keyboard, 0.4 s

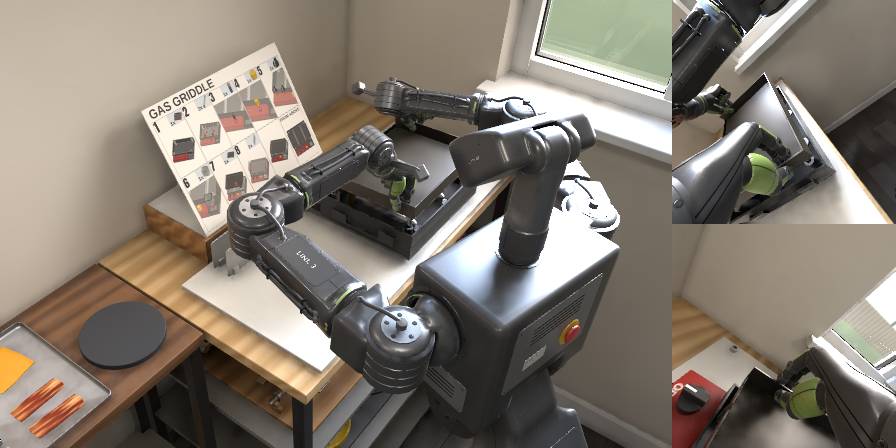R 216 889 1456, 19 95 25, 55 -31 78, 0, tips 15 42 123, 23 53 125, 6 53 124, -10 43 56, -22 41 51. L 153 893 1135, -2 100 -1, -59 -1 -81, 0, tips 16 -42 123, 24 -53 125, 7 -53 124, -10 -43 56, -22 -42 51. Base. Camera 1929, 1 64 77, 100 -2 0

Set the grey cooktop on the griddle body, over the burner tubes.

R> f6 L> f6 w1
